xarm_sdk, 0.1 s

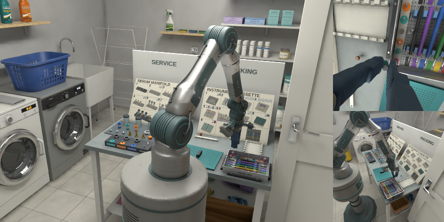R 535 64 71, 17 7 -98, -92 -34 -19, 13. Base. Camera -596 -723 786, 60 71 -37, 77 -63 2
arm.set_servo_cartesian([534.9, 64.2, 70.6, -169.3, 0.6, -69.5])
arm.set_gripper_position(121)
base.move(0.0, 0.0, 0.0)

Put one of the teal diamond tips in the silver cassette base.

arm.set_servo_cartesian([528.3, 34.3, 59.9, -168.4, 0.3, -61.5])
arm.set_gripper_position(103)
base.move(-0.1, 0.0, 0.0)
